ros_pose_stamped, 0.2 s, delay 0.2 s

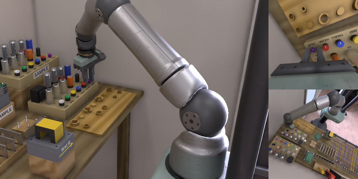R 574 -399 59, 5 -15 -99, 29 95 -13, 23. Camera -54 745 660, 31 -84 -44, -93 -36 3
pose: {position: {x: 0.5735, y: -0.3991, z: 0.0594}, orientation: {x: 0.145, y: 0.986, z: -0.071, w: 0.038}}
gripper: {position: 0.0234}

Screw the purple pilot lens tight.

pose: {position: {x: 0.5737, y: -0.3990, z: 0.0597}, orientation: {x: -0.271, y: 0.959, z: -0.078, w: 0.003}}
